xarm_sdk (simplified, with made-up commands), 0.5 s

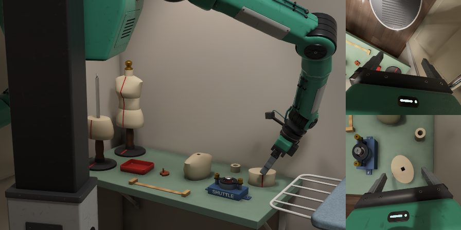R 467 -502 66, 11 48 -87, 98 -22 0, 100. L 297 134 199, 0 0 -100, 0 100 0, 110. Base. Camera -1189 -468 659, 95 16 -25, 17 -99 1
right.set_servo_cartesian([466.8, -502.3, 66.4, 180.0, -29.7, 77.2])
right.set_gripper_position(769)
left.set_servo_cartesian([297.0, 134.1, 198.6, 179.9, -0.1, 180.0])
left.set_gripper_position(850)
base.move(0.0, 0.0, 0.0)

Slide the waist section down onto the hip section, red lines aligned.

right.set_servo_cartesian([472.1, -484.8, 24.9, 179.7, -29.6, 77.1])
left.set_servo_cartesian([297.2, 134.2, 198.6, 180.0, -0.1, 180.0])
